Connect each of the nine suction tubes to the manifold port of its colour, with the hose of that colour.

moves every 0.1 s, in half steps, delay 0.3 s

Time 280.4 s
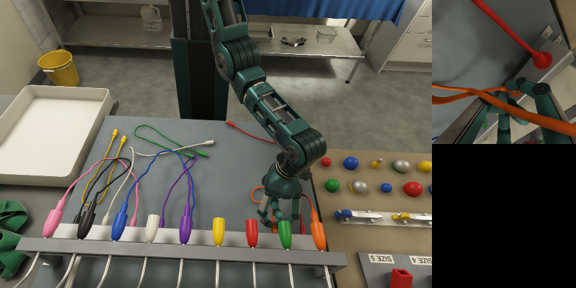C552 R540658305491583445502445416021t500529606i512507649m489507649e514588378

R500500500t500500501i507504502m492504502
Rt500500501i501501505m498501505
Ri497498504m503498504
Ri496498504m504498504
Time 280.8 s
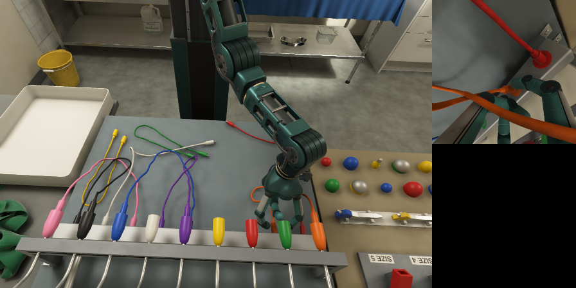C552 R540658304491583445502445417035t500529605i521512646m479512646e514587377

hold
hold
hold
hold
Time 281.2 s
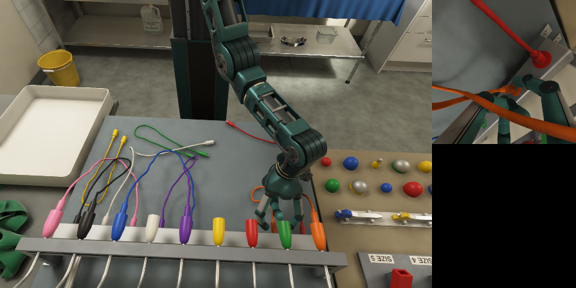C552 R540657304491583445502445417036t500530606i521512651m478513651e514587377

R499498514500498490500
R497498527501498482500
R498498521499498486500
hold
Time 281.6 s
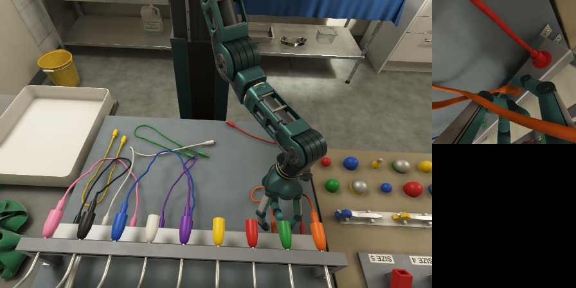C552 R540657304491583445502445417035t500530606i520512653m479512652e514587377

R500500500
hold
hold
hold
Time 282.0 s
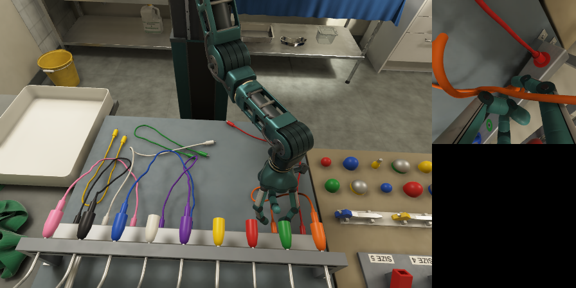C552 R540657308499583445498445417035t500529606i520512653m479512652e509592383

hold
Ri485491497m514492498
Ri478488488m521488489
Ri478487487m521488488
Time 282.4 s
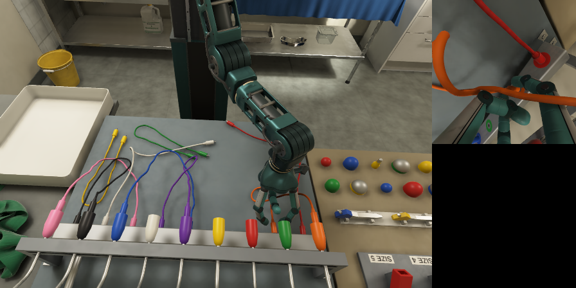C552 R540657308499583445498445417035t500530606i520512653m479512652e509592383

Ri481489485m521488485
Ri480488484m520488484
hold
hold
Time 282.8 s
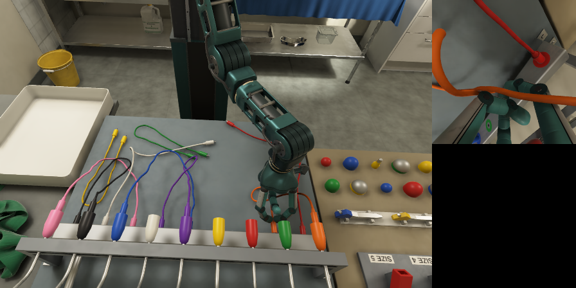C552 R540657307499583445498445417017t500529606i508505648m491505648e509592383

Rt500500499
hold
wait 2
R499500494
R500500488
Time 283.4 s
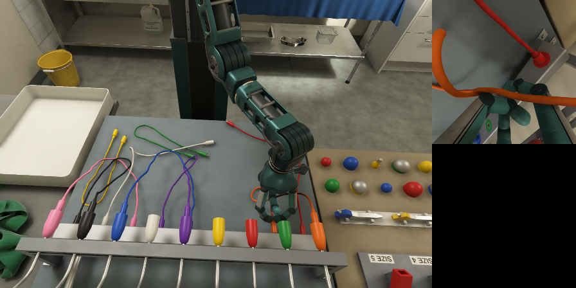C552 R540657307499583445498445417016t500529606i508505648m491505648e509592383

R500498480500502500500
R503498471
R501498463498502498500t500500501
R503496459
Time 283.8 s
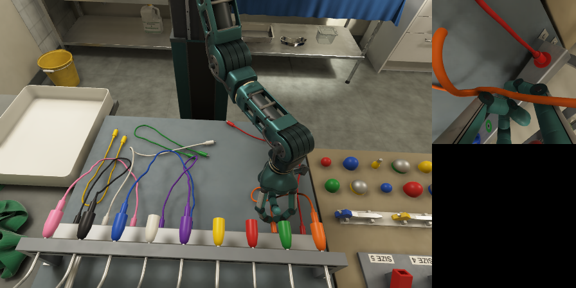C552 R540658307498584445498445416016t500529605i508504648m491505648e510591382

R502492457t500500499
R502490455t500500499
R501492459t500500501
R499492464
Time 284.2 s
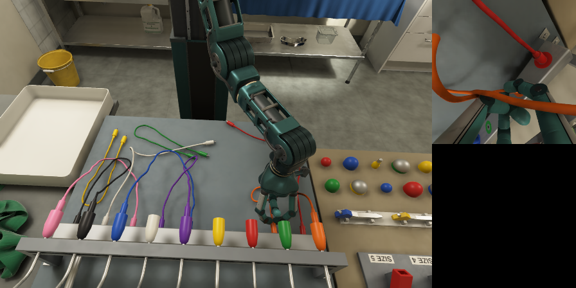C552 R540658306498584446497446416016t500529606i507504647m491505647e511589379

R501494486
R501498508
R501500504
R499500494
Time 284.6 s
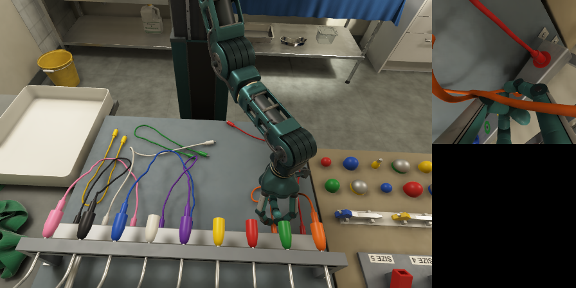C552 R540658306498585447497447415016t500530607i508504647m491505647e511588378

hold
Rt500500499
hold
hold
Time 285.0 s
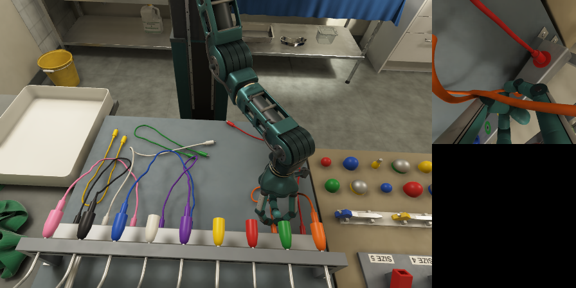C552 R540658306498584446497445416016t500529607i508504647m491505647e510591380

Ri511506499m489506498
hold
Ri511506498m489506498
Ri512507499m489507498
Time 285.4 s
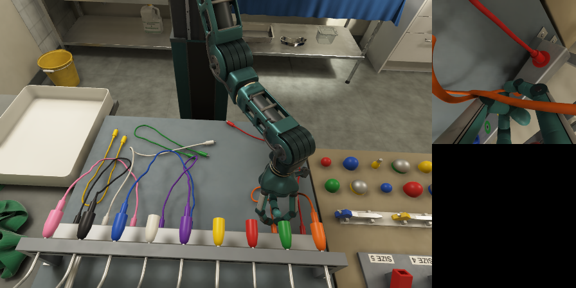C552 R540658306498584445497445416016t500529606i508504647m491505647e510591380

Ri508505504m494504504
R500500500i503502505m499500505
Ri497498504m505497504
Ri497498503m503498504
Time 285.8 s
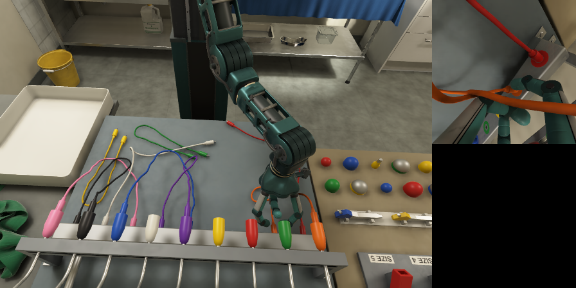C552 R540658305498583445497445417035t500529606i520512645m478512644e510590380

hold
Ri500500502
Rm500500501
hold
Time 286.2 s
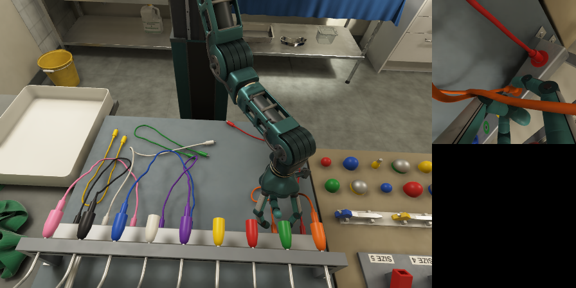C552 R540658305498583445497445417035t500530606i521512651m480512651e510590380

R498496502
R498472513500498500500
R495448525498494500500
R478442547494476501500
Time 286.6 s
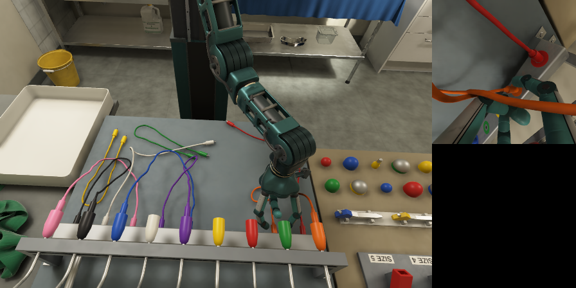C552 R540657305498583445497445417035t500529606i521512652m479512652e510590380

R459450564492458499500
R444472573489448498500
R440494572487442496500
R439506568487440494500
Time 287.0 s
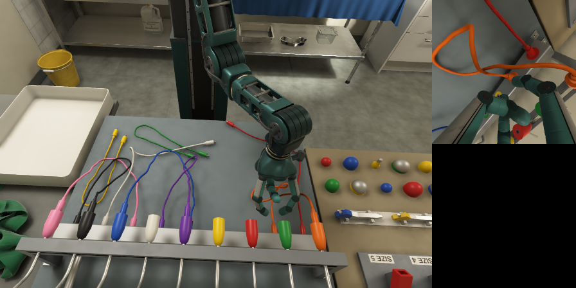C552 R537647313505582443508443418035t500529606i521512652m479512652e507595387

R443512565487438494500
R445516563488440492500
R446516561490440490500
R446516561490440490500
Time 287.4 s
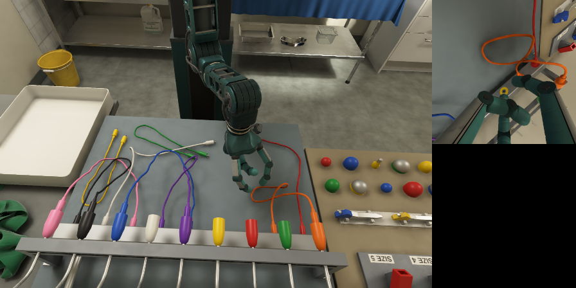C552 R525645328534576444538435434035t500529606i521512652m479512652e493604407

R448516558492440489500
R454514551494448489500
R465512541495458493500
R482508522497476496500
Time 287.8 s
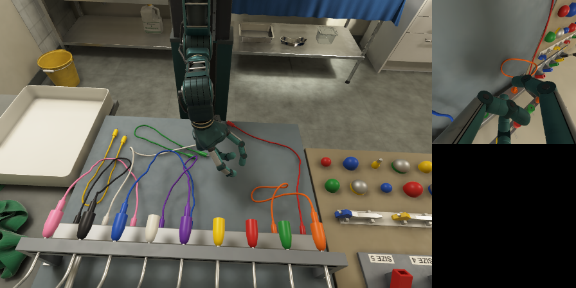C552 R514649342562568461556427462035t500529606i521512652m479512652e488606422

R495502507
hold
hold
B499500500
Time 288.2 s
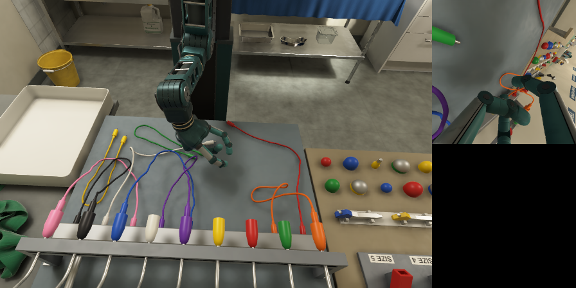C552 R508651349574563476560423479035t500529606i521512652m479512652e488606424

B490500500
B476500500
B462500500
B458500500
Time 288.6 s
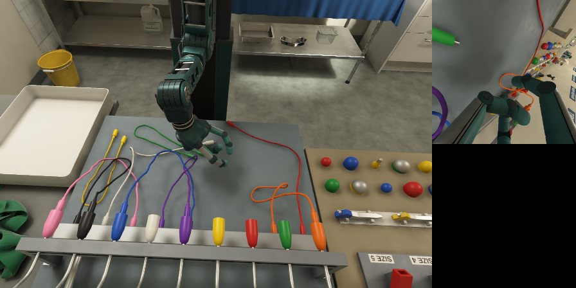C552 R508651350573564476560423479035t500529606i521512652m479512652e488606425

B463500500
B477500500
hold
hold
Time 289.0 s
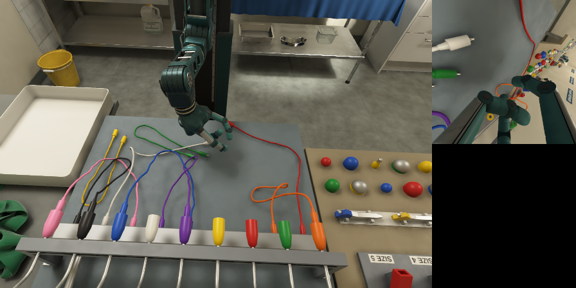C552 R509650366573564476560423479035t500529606i521512652m479512652e488606438

hold
hold
hold
hold
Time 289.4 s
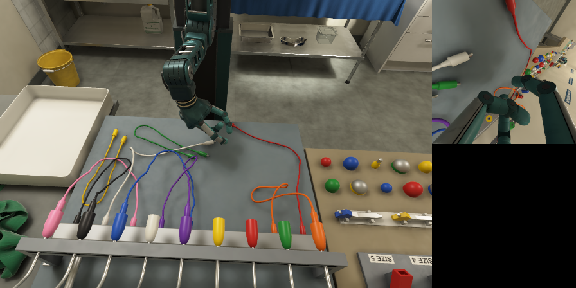C552 R509651369573564476560423478035t500529606i521512652m479512652e489606445

hold
hold
hold
hold
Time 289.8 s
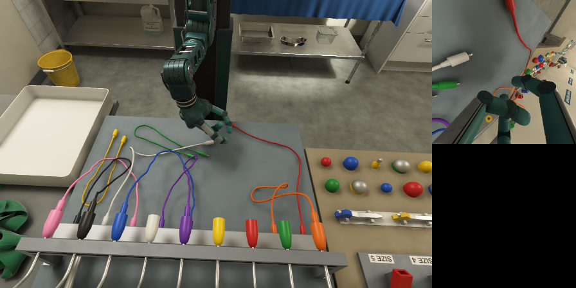C552 R509650370573564476560423479035t500529606i521512652m479512652e488606444

R491500506500490500500
R482500511500480502500
R474502511500472502500
R469506510500466502500
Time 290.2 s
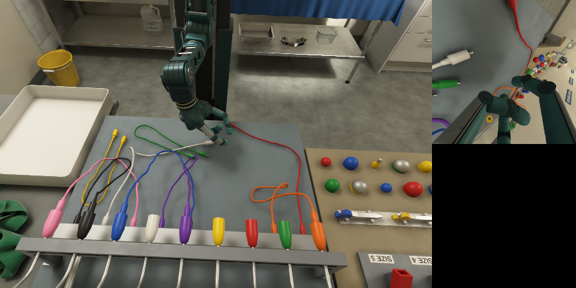C552 R508651369573564477560423479035t500529606i521512652m479512652e488606444

R469506508499462504500
R469506510499462504500
R470508514500464502500
R472510513500466502500
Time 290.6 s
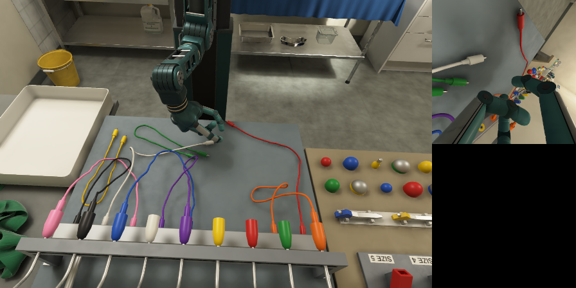C552 R503651372576565494564424493035t500529606i521512652m479512652e487606439

R477518510499470504500
R483524505498478502500
R491518504500488500500
hold
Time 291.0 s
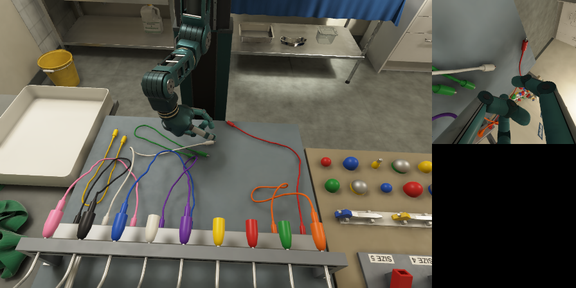C552 R496653375574566514565425511035t500529606i521512652m479512652e485605433

hold
hold
hold
R500508498498500511500
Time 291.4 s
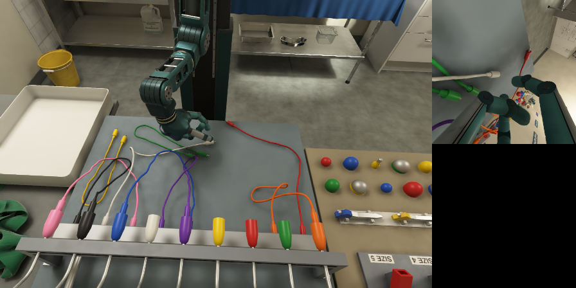C552 R494657376572566519564425517035t500529606i521512652m479512652e484605431

R499518496495502519500
R499532496492502524500
R498544498493502526500
R498540500495500517500
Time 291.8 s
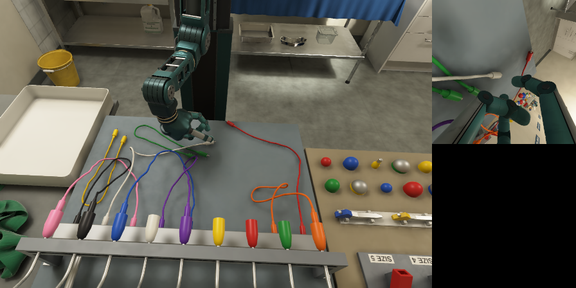C552 R494658376569570518568429517035t500529606i521512652m479512652e485605431

R500528500497500507500
R500514500
hold
R500500500
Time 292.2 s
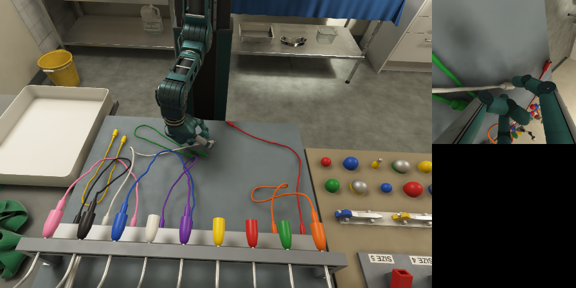C552 R494666375558580515578440520035t500529606i521512652m479512652e487605435

hold
Ri491495500m509495500
Ri480488491m520488491
Ri478487487m522487487
Ri478488485m521488485
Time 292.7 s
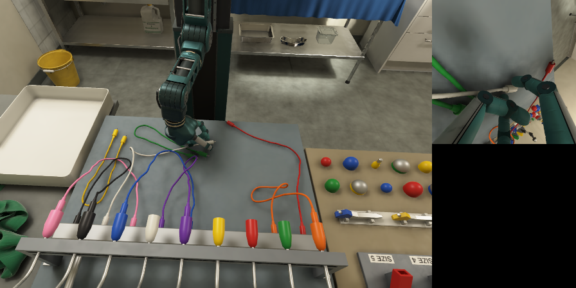C552 R494667375558580514578441520035t500529606i521512652m479512652e487605435

Ri479488485m521488485
Ri479488485m521488485
hold
hold
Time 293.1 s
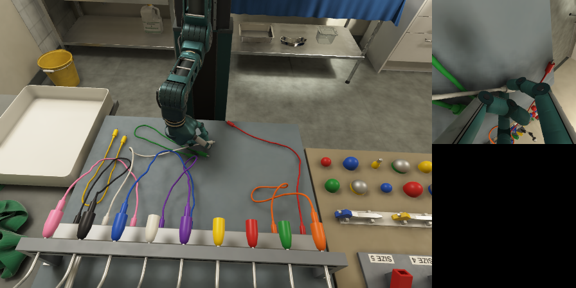C552 R494667375558580514578440520021t500529606i512507650m489507649e487605435

hold
hold
R497476494500506500500
R491450485500516498500
R480432469499534494500
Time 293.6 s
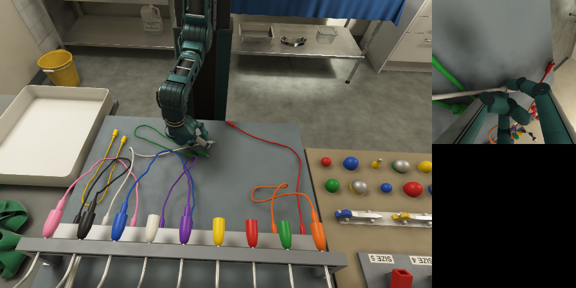C552 R494667375558580514578441520021t500529606i512507650m489507649e487605435

R469426453500554490500
R464430446498564488500
R463438442496566489500
R467446441496566489500
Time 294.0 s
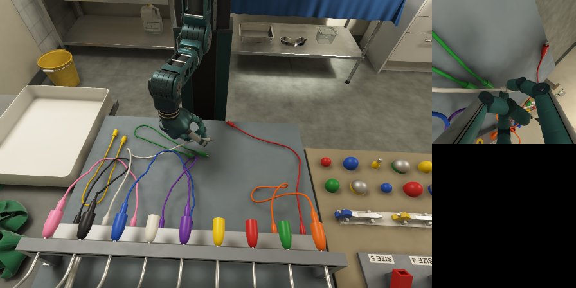C552 R491656370562579502579438505021t500529606i512507650m489507649e486605434

R468450439494566491500
R470456436495566495500
R471462430495568497500
R474474423498568498500
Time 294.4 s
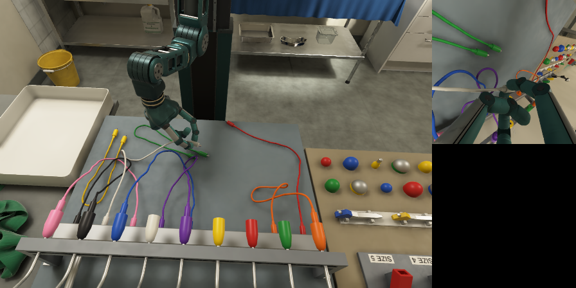C552 R483642356560573468566432469021t500529606i512507650m489507649e483604429

R473484418502566500500
R475494411506566501500
R477500407510568500500
R480504402514566499500
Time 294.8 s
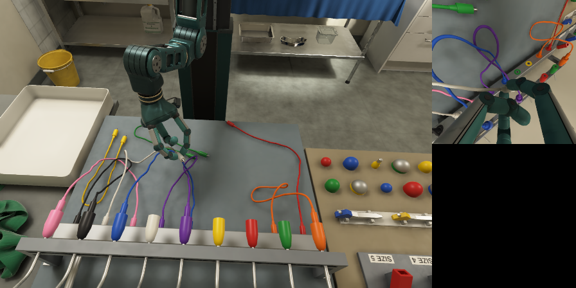C552 R476635340538571441542430443021t500529606i512507650m489507649e482603424

R480504404516562499500
R486502425510542500500
R494500454504520499500
R497498482
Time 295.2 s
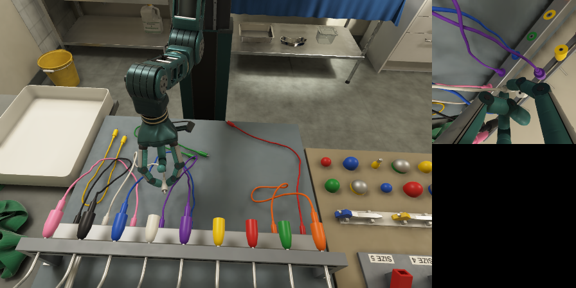C552 R470635319507577436509436424021t500529606i512507650m489507649e481598408

hold
R500498502500500500500
hold
hold
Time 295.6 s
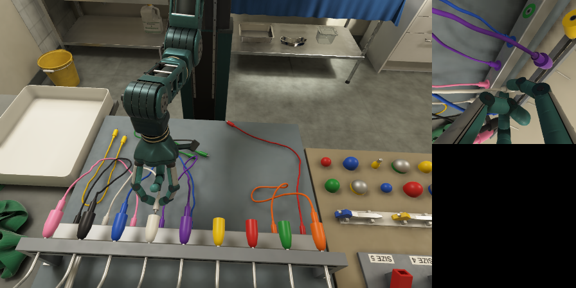C552 R468636310498579439497439421021t500529606i512507650m489507649e480591395

hold
R499500496
R499500494
R498500490502502500500
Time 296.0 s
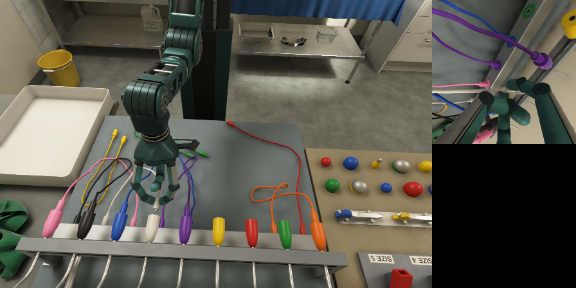C552 R468636310498579439497439421021t500529606i512507650m489507649e480591395

R500500488
R501498484500500500500
R501498484
R500498480
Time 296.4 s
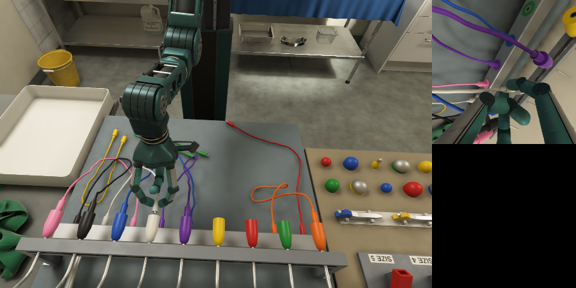C552 R468636308497579439496439421021t500529606i512507650m489507649e480590394

R500500476
hold
R497500482
R498500488
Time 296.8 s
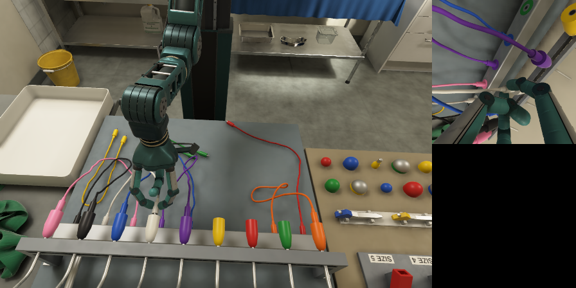C552 R468635307497580440496440420021t500529606i512507649m489506649e480588392

R499500496
R499502496
hold
hold
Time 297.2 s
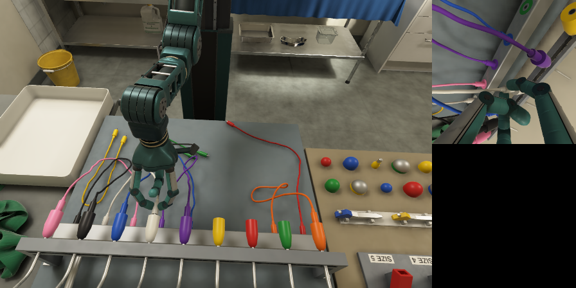C552 R468635307497580439496439421021t500529606i512507649m489506649e480588391

hold
Ri496498496m504498495
Ri511506498m489506498
hold
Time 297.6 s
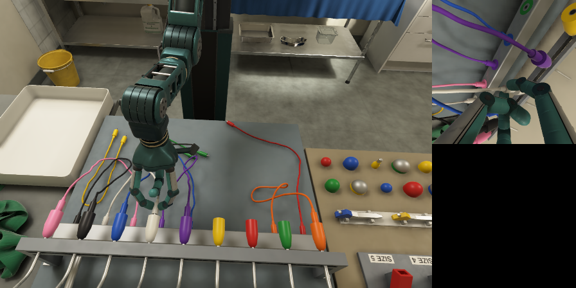C552 R468636307497579439496439421021t500529606i512507649m489506649e480588392

Ri511506497m489506497
Ri507504502m492504502
R500498502i501501504m498501504
Ri496498504m503498504
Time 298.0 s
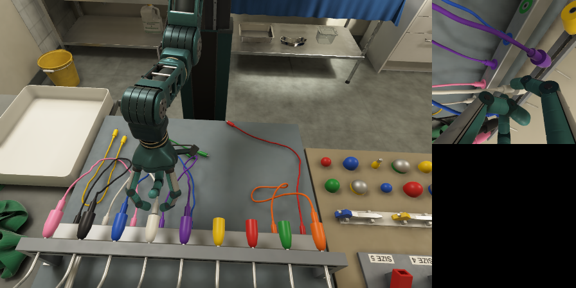C552 R468636306497579439496439421033t500529606i520512647m481511647e480588392

Ri496498504m504498504
hold
hold
hold
